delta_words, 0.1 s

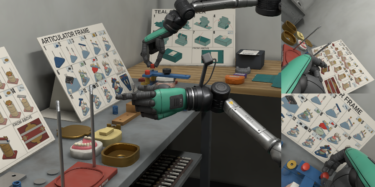R 39 332 1594, -2 100 1, -91 -3 40, 10, tips 16 35 123, 24 59 125, 6 60 125, -10 43 56, -22 42 51. L -26 310 1129, -87 1 50, 50 1 87, 63, tips 14 6 124, 15 -100 125, 6 -43 74, -10 -41 66, -21 -39 60. Base. Camera 479, 0 27 96, 100 1 0

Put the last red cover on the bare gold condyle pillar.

R down 3 close 10t501511497i499493498m500494498r500500500l500500500 L right 0 close 1t500500500i500500500m500500500r500500500l500500500 B500500500
